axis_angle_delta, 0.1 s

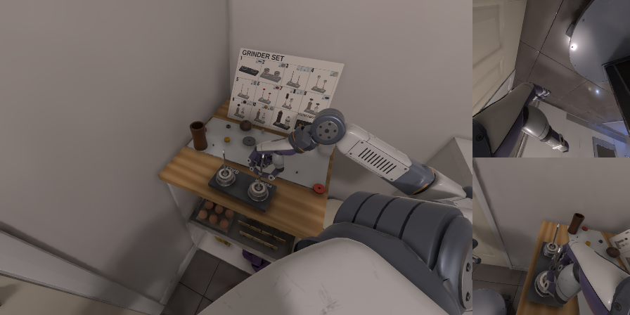R 345 -305 970, -11 41 -90, 97 26 0, 1, tips 18 34 106, 19 57 108, 6 43 68, -9 41 60, -21 40 55. L 118 216 583, -98 2 -21, -20 -46 87, 96, tips 15 12 123, 21 -106 124, 4 -106 125, -13 -107 122, -28 -104 102. Base. Head -37 47. Camera 114 -48 1412, 55 -41 -73, -60 -80 0

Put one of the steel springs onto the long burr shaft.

right position: 0.0 0.0 -3.9; rotation: -0.57 -0.68 -0.46 0.2; gripper: 0.0; thumb: 0.1 0.2 0.0; index: 0.1 -0.3 -0.2; middle: 0.0 0.0 0.1; ring: 0.0 0.0 0.0; little: 0.0 0.0 0.1
base: 0.0 0.0 0.0
